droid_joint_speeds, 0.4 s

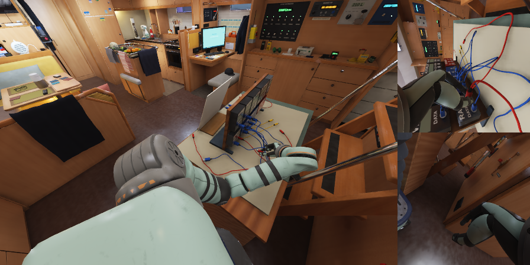R joints -27 31 -24 74 5 1 18, 132 -340 590, 0 0 -100, 99 17 0, 13, tips 13 22 105, 13 57 105, 6 37 62. L joints 30 2 -8 93 0 -132 58, 481 289 966, -31 59 -74, -89 -46 0, 1, tips 13 -30 105, 13 -51 106, 6 -37 55. Torso joints 332. Base. Head 62 42. Camera 54 73 1468, 32 66 -68, 88 -47 -4

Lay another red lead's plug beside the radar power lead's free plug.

[0.00, 0.00, 0.00, 0.00, 0.00, 0.01, 0.00, 0.84, 0.000, 0.000, 0.000, 0.000, 0.000, 0.000, 0.000, 0.000, 0.000, 0.07, 0.03, 0.02, -0.10, 0.01, 0.05, -0.01, 1.00, 0.000, 0.000, 0.000, 0.000, 0.000, 0.000, 0.000, 0.000, 0.000, 0.000, -0.021, -0.009, -0.001, 0.00, 0.00]
